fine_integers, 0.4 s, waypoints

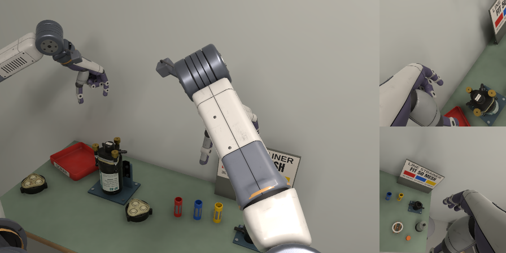R 513 -216 473, 0 0 -100, 100 0 0, 96, tips 15 -12 123, 21 106 124, 4 106 125, -13 107 122, -28 104 102. L 557 307 381, 0 0 -100, -100 6 0, 47, tips 15 -4 125, 15 -88 126, 6 -43 75, -10 -40 67, -22 -39 60. Camera 13 -544 875, 66 55 -52, 67 -74 6
51337,-21629,47349,22201,22219,-3,9600,1494,-1202,12307,2111,10563,12425,395,10632,12533,-1254,10667,12163,-2813,10435,10223,55745,30727,38115,21479,-22918,-52,4675,1528,-395,12458,1532,-8802,12569,640,-4338,7483,-986,-3981,6659,-2163,-3929,5978

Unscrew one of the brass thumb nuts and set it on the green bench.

51347,-21599,47353,22200,22216,-11,9600,1492,-1200,12307,2112,10562,12425,393,10631,12533,-1256,10666,12164,-2815,10435,10224,57728,34407,30382,19117,-24838,35,2097,1523,-2184,12447,1532,-6950,12568,643,-4337,7472,-971,-3971,6720,-2146,-3929,5963
